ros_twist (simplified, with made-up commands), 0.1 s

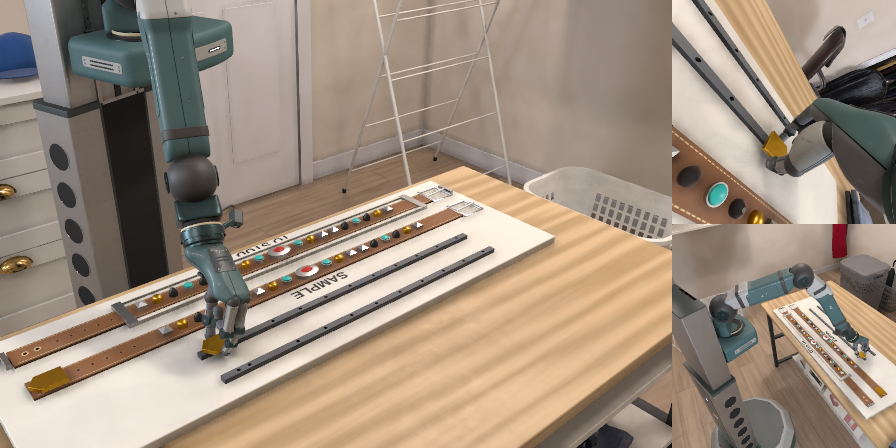R 576 -384 756, -7 -25 -97, 95 -31 1, 19, tips 15 23 125, 15 68 126, 7 44 74. Base. Camera 1165 -978 1382, -48 74 -47, 84 55 0

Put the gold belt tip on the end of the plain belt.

twist: {linear: {x: 0.000, y: 0.000, z: 0.000}, angular: {x: 0.00, y: 0.00, z: 0.00}}
gripper: {position: 0.004}
thumb: {thumb_x: 0.000, thumb_y: 0.028, thumb_z: -0.010}
index: {index_x: -0.001, index_y: -0.023, index_z: -0.010}
middle: {middle_x: 0.000, middle_y: -0.001, middle_z: -0.024}
cmd_vel: {linear: {x: 0.000, y: 0.000}, angular: {z: 0.00}}
